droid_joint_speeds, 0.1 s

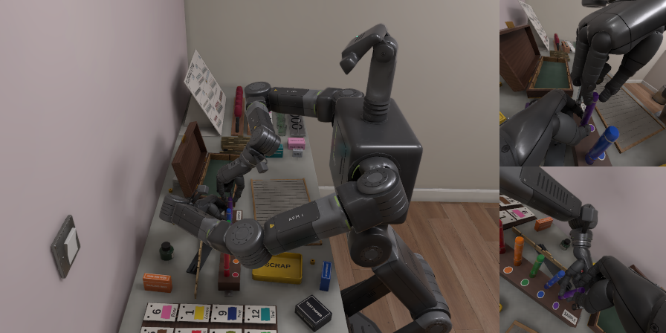R joints 81 34 -90 131 42 -91 90, 382 -59 149, 0 1 -100, 99 11 0, 5, tips 16 32 124, 15 60 126, 7 45 74, -9 39 66, -21 39 59. L joints 65 7 -78 52 123 -84 -37, 385 -60 71, -74 -1 -67, -1 100 0, 2, tips 15 -35 124, 16 -60 125, 7 -45 62, -10 -43 56, -22 -42 51. Torso joints 312. Base. Camera 310 999 980, 1 -83 -56, -100 -2 2

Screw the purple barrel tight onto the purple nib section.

[-0.01, -0.01, -0.01, 0.00, -0.02, -0.01, 0.01, 0.90, -0.038, 0.007, 0.001, 0.038, -0.010, 0.000, 0.000, 0.000, 0.000, 0.000, 0.000, 0.000, 0.000, 0.000, 0.000, 0.00, 0.00, 0.00, 0.00, 0.00, 0.00, 0.00, 1.00, 0.000, 0.000, 0.000, 0.000, 0.000, 0.000, 0.000, 0.000, 0.000, 0.000, 0.000, 0.000, 0.000, 0.000, 0.000, 0.000, 0.000, 0.000, 0.00]
